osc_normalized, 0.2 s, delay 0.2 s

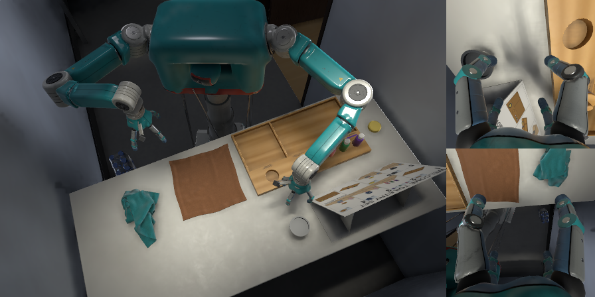R 372 -201 360, 1 1 -100, -43 -90 -1, 126, tips 0 -73 123, 72 0 123, 0 72 123, -72 0 123. L 491 348 120, 7 0 -100, -58 -81 -4, 97, tips 0 55 123, 55 0 123, 0 -55 123, -55 0 123. Base. Camera 909 165 1355, -43 -8 -90, -6 100 -6

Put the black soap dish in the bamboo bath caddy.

[0.000, 0.000, 0.000, 0.000, 0.000, 0.000, -1.00, 0.000, 0.000, 0.000, 0.000, 0.000, 0.000, 0.000, 0.000, 0.000, 0.000, 0.000, 0.000, 0.255, 0.039, -0.040, 0.001, -0.023, 0.002, -0.55, 0.000, 0.000, 0.000, 0.000, 0.000, 0.000, 0.000, 0.000, 0.000, 0.000, 0.000, 0.000, 0.000, 0.000, 0.000]
